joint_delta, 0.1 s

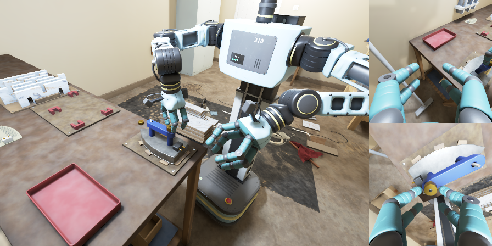R joints 85 11 -83 69 90 -95 164, 509 -13 128, -12 3 -99, -29 -96 0, 31, tips 18 -24 131, 19 24 131, -19 23 131, -19 -24 131. L joints 70 74 -78 120 -122 35 -60, 560 206 179, 72 -40 -57, -49 -87 0, 44, tips 19 30 131, 19 -30 131, -19 -30 131, -19 30 131. Torso joints 697. Base. Camera 862 370 491, -60 -57 -57, -71 70 5

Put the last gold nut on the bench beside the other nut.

R500500500500500500500493t500505500i500495500m500496500r500504500 L500500500500500500500501t500500500i500500500m500500500r500501499 B500500500
